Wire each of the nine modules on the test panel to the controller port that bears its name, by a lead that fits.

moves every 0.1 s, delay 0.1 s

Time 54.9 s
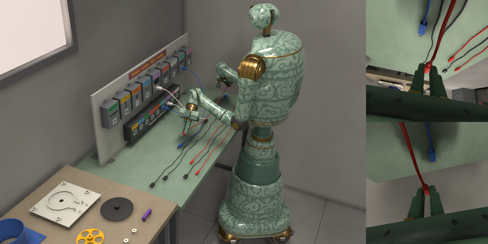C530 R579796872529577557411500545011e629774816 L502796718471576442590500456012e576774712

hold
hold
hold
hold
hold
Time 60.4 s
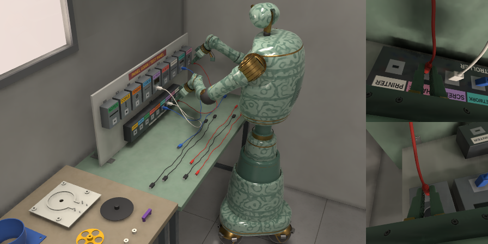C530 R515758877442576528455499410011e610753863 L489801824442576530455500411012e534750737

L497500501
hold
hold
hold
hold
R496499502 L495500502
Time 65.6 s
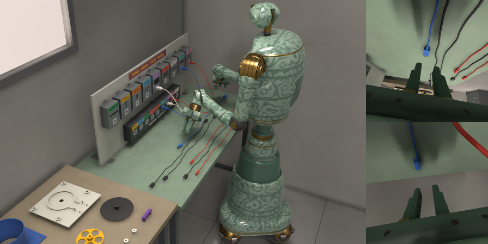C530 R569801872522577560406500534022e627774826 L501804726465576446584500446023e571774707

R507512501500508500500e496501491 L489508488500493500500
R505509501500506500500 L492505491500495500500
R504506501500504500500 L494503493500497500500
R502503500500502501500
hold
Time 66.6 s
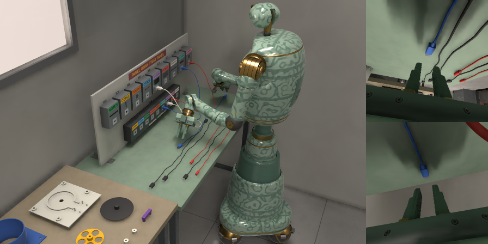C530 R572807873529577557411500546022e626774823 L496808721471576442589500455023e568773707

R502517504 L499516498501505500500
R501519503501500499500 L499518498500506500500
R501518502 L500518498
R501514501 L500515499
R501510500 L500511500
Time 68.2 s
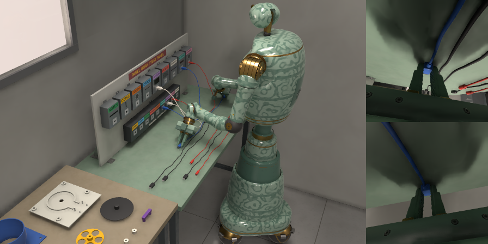C530 R573819874530576557411501546015e627773827 L496820720466576445586501448015e566773700

R499473499 L501474501
R500466498500500500500 L502466500500500499500
R504462496500500500500 L506462498
R510462493 L510462496e512503509
R513471492e501502478 L513471494
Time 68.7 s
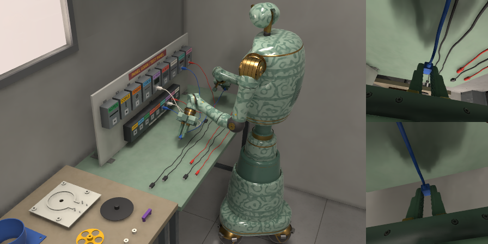C530 R575800872529577557411500546015e626774820 L498802719466577446585500448015e571774704

R514482493e503501480 L513482493
R509491496e503500488 L508491496
hold
hold
hold
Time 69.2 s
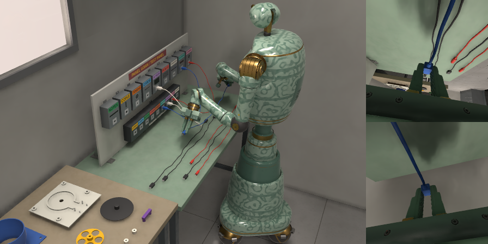C530 R579796871530576557411500546015e627774814 L502797718467577445585500448015e574774705

hold
hold
hold
hold
hold
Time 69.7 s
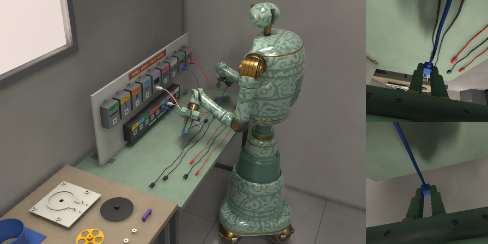C530 R578796871530576557411500546015e627774814 L502797718467577445585500448015e574774705

hold
hold
hold
hold
hold
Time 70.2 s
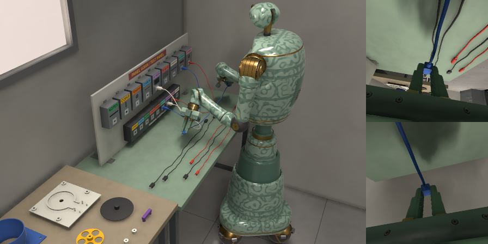C530 R578796871530576557411500546015e627774814 L502797718467577445585500448015e574774705

hold
B500502500
B500507500
R500499499 B500514500
L500500498 B500521500
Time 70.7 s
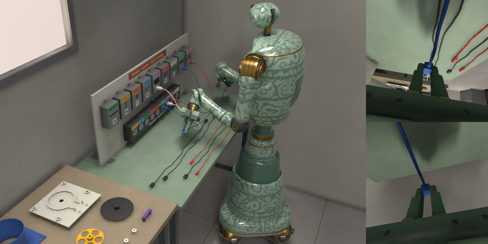C530 R578796869530577557411500546015e627774813 L501796716466576445585500448015e574774704

B501527500
B501533500
B500539500
B500544500
B501548500
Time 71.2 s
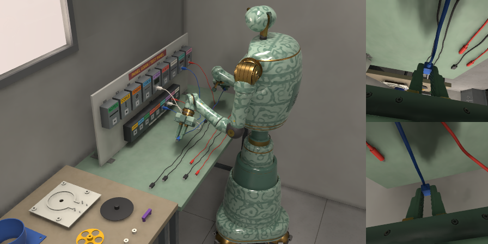C530 R570796853530577557411501546015e620774799 L493797700467577445585500448015e567774689

B501550500
B501553500
B500554500
B500555500
B501555501
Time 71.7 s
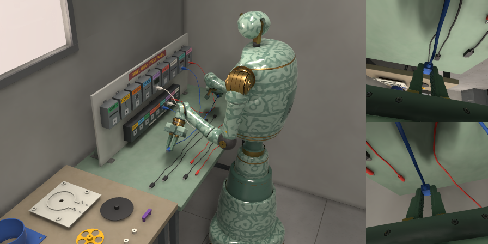C530 R556796824530576557411500546015e605774768 L479797671467577445585500448015e552774658

B501553501
B501552500
B501549500
B500545500
B500540500
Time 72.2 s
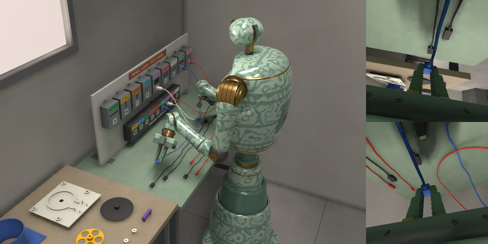C530 R543795799530576557411500546015e592774743 L467797646467577445586500448015e540774633

B501535500
B501529500
B500522500
B500516500
B500509500
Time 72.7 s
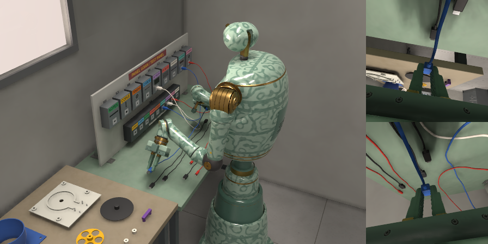C530 R537795786530576557411500546015e586774730 L460797633467577445585500448015e533774620

hold
hold
hold
hold
hold
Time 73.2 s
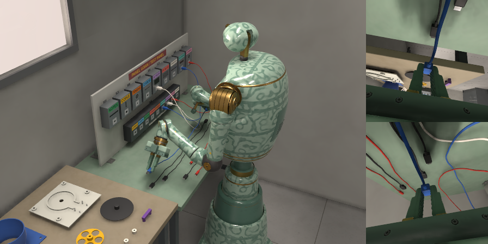C530 R537796786530577557411500546015e585774729 L460797633467577445585500448015e533774620

hold
hold
hold
R497499495500498500500 L499497502500502500500
R493500490500495500500 L498495505500505500500
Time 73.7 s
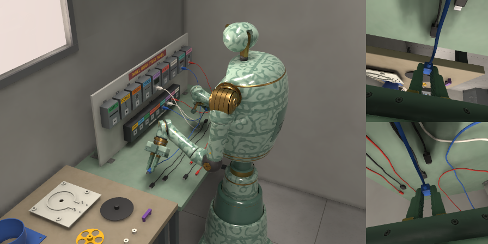C530 R536795785529577557411500545015e585774729 L460796633466577445585500447015e533774620

R489500485500491500500 L497492508500508500500
R486500480500488500500 L497489510500510500500
R481500475500485500500 L496487513500512500500
R478500471500483500500e505500502 L495486514500514500500
R477500469500483500500e503500504 L494485515500514500500
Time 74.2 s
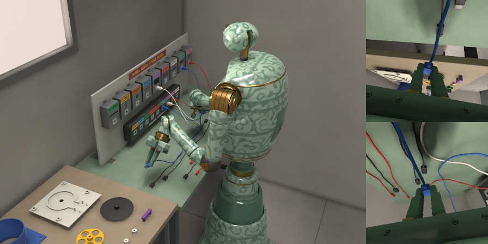C530 R527795773515576563402500522015e588774728 L458790639456576453572500431015e530774617

R477500468499482500500e501500503 L494484516500515500500
R477500469499482500500e499500503 L494484516500515500500
R476500468500482501500e497500504 L495485516500514500500
R476500468500482500500e495500505 L495485516500514500500
R477500468499482500500e493500505 L494484516500515500500
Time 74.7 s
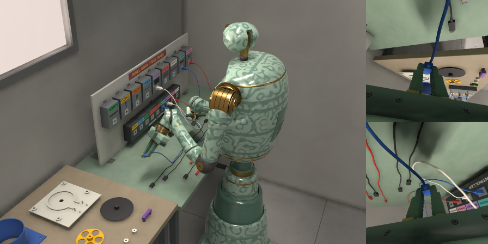C530 R514795755492576565401501488015e587774730 L455782648445576467550499414015e524773615

R477500468499482500500e492499505 L494484516501515500500
R477500467500482500500e490499506 L495484516500515500500
R476500467500482500500e488498506 L496485516500515500500
R476500467499482500500e487498506 L495485516500515500500
R477499467499482501500e485497506 L495485516500515500500
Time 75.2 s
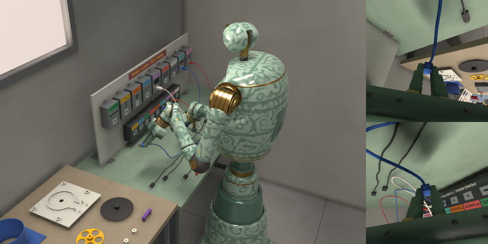C530 R501795737471576558411501455015e581774733 L452773657438577484524499403015e517770614

R477500467499482501500e484497506 L496484516500515500500
R477500467499482500500e482496505 L496484516501515500500e483493497
R476500467500482500500e480495505 L496485517501515500500e483493497
R474500468500482500500e477493506 L495485517500514500500e483492499
R472500470499482500500e475492508 L495485516500514500500e483492499
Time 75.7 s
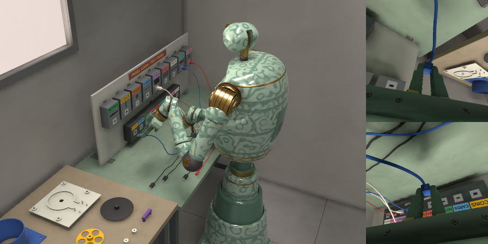C530 R487795719453576546431501428015e570771735 L449765666436577502496500400015e508767613

R468501475499482500500e472489511 L495485517500515500500
R465502481499482500500 L494486517500515500500
R460502489499485500500 L493486517500515500500
R456503498499490500500 L493487517501515500500
R455503508499495501500e467479508 L491488516501514500500
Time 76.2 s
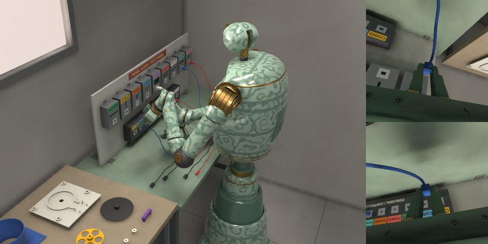C530 R467797710443576531454501411015e554763740 L446757676439577521467500405015e499762613

R455503515499498501500e469478507 L490490516500513500500
R459503518e473479504 L487492517500509501500
R465503518e477481501 L483494516
R471502516e481484499 L483497513
R477501512e485487498 L486500509
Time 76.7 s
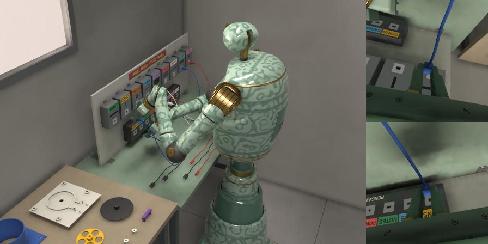C530 R446799718442576529456501410015e540752741 L438754684442576528456499410015e491756616

R484501509 L490501505
R489500506 L493501503
L497500502
R499499501
hold
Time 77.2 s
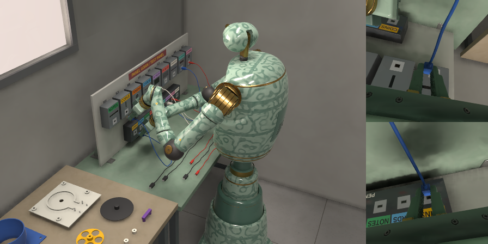C530 R441800721442576529456500410015e536749740 L434755686442576529456500410015e490755617

hold
hold
R496499502
R493498505
R493497504
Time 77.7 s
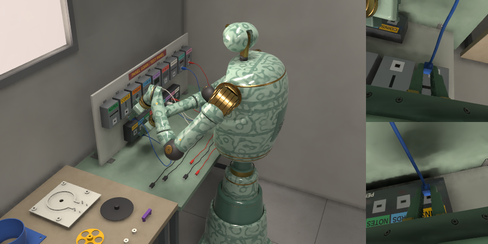C530 R440799722442576529456500410015e536749740 L434755686442576529456500410015e490755617

R495499503
R496499502
R496499502
hold
R498500501500500501500
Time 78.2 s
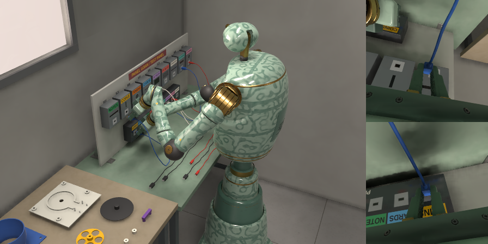C530 R437799723442576529456500410015e534747739 L434755686442576529456500410015e490755617

hold
hold
R495500503 L499500500
R491499505
R490499506
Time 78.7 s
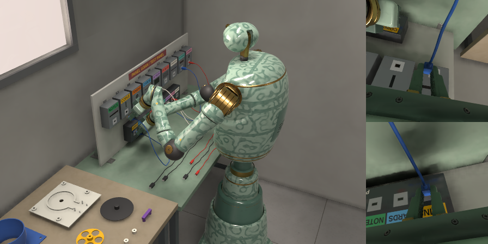C530 R436799723442576529456500410015e533746739 L434755686442576529456500410015e490755617

R490500506
R490500506
hold
hold
R497500502
R501500500
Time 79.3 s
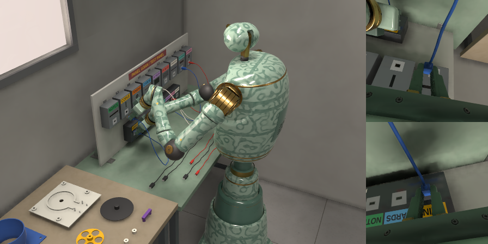C530 R435799724442576529456500410015e532745738 L434755686442576529456500410015e490755617

R502499500
hold
hold
hold
hold
hold
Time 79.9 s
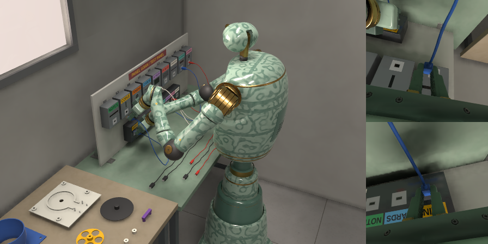C530 R435799724441576529456500410015e533746739 L434755686442576528456500410015e490755617

R501499500500500500511
hold
hold
R501500500
R501499499
R505495497
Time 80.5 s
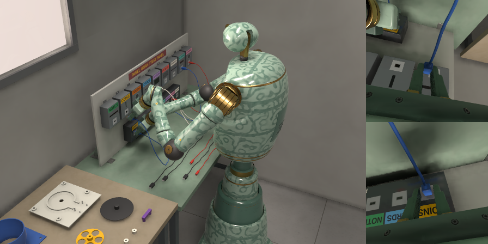C530 R436799724441576529456500410026e533746739 L434755686442576529456500410015e490755617

R510491495
R517488491e510509509
R525486487e514513509
R534490483e520519505
R540493479e524523501 L501499501
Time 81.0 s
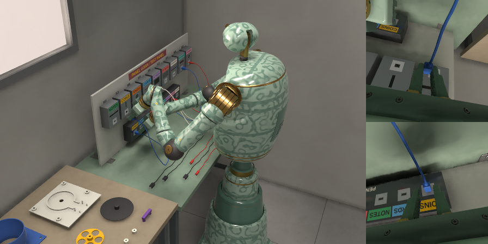C530 R445793719441575529456500410026e540753743 L434755686442576529456500410015e490755617

R544496477e526523497 L503500506
R544498478 L505502512
R543499478 L507503520
R542500479 L509504527
R539499480e524515490 L508505530
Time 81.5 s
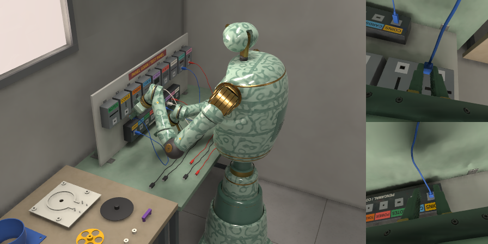C530 R466792709441575529456500410026e552762741 L436756691442576528456500410015e490756621

R534499483 L506505530
R527500486 L500506524
R521500488 L495506518
R515499491 L493505511
R511500494 L493504505
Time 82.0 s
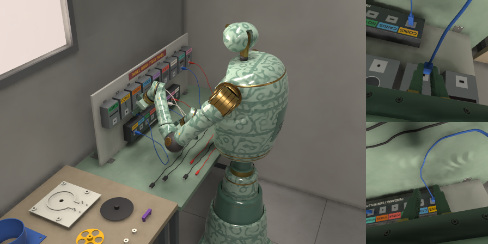C530 R483791700441575529456500410026e564769736 L437759705442576528456499410015e490755632

L496501502
R502500499
hold
hold
hold
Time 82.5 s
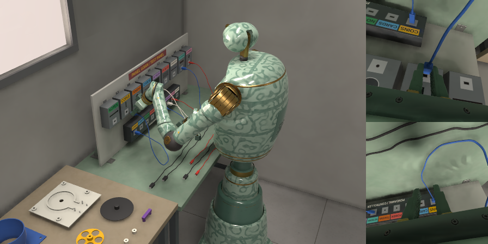C530 R485791699441575529456500410026e566770734 L435760707442576529456500410015e489754632

L500500500
hold
L496499501500501499500
L492498503
L492499503
L495499503
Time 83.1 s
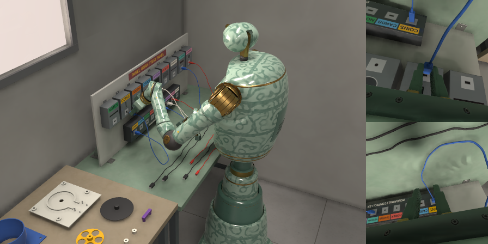C530 R485791699441575529456500410026e566770734 L433760707443577529455500411015e488753633

L496499502
L496499502
hold
hold
hold
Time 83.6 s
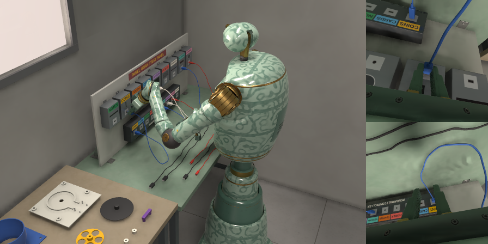C530 R486791699441575529456500410026e566770734 L431760708443577529455500411015e487751634

L495500503
L491500504
L491500505
L490500505
hold
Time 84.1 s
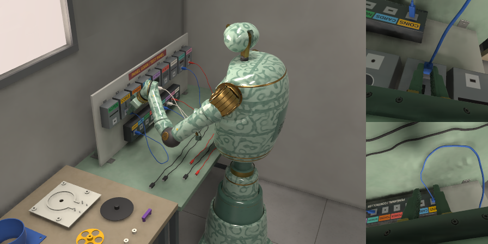C530 R486791699441575529456500410026e566770734 L428760710444577529455500411015e486750636

hold
hold
L498500501e498499496
L501500499
L502500499
L502500499500500501500
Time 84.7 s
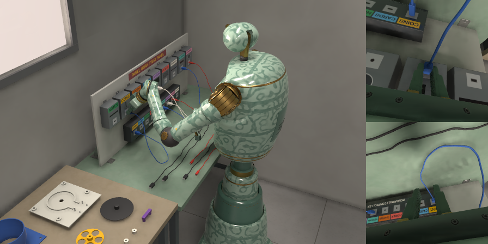C530 R485792699441576529455500410026e566770734 L428760710443577529455500411015e485750634

hold
hold
L501500499500500499511
hold
hold
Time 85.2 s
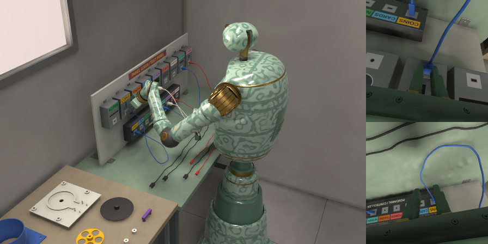C530 R485792699441576529456500410026e566770734 L429760710443576529455500411025e486750634

hold
R500500501 L502499500
R503500505500502500500 L505494498
R506501509500505500500e504501502 L510489495
R509502515500507500500 L520487490
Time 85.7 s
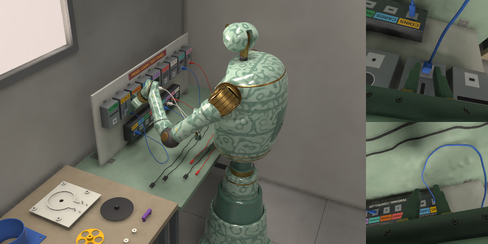C530 R486792700442576530453500411026e566770734 L430758709443577529455500411026e486750634

R511503521500510500500 L529488486500499500500
R515504527500513500500 L533492483499493500500
R518504531501516500500 L534497481499487500500
R519505534501517500500e519505500 L532501480500483500500
R519505534500517500500e518504502 L530505477500482500500
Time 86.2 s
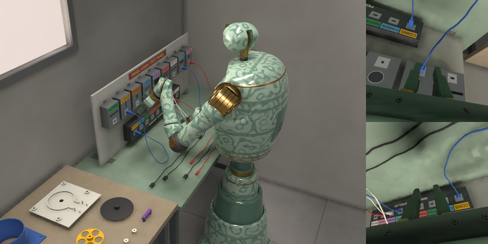C530 R495794716452576544432500427026e576773735 L448754699439577520470500405026e499760637

R520505534500517500500e518503501 L525511474499481500500
R520505534500517500500e518503499 L521516471499481500500
R519505534501517500500e516502498 L516520470499481500500
R519505533501517500500e515502498 L511523470499481500500
R520505533500517500500e514501498 L507525469500481500500e526511490
